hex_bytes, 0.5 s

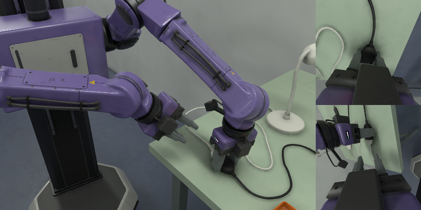R 67 430 524, 67 69 29, -63 72 -28, 34. L 169 520 504, -5 99 13, -92 0 -39, 41. Camera 536, -1 56 83, 100 1 0

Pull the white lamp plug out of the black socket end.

8427E18EF8FB80981FA347E87E67575A980E853FE7
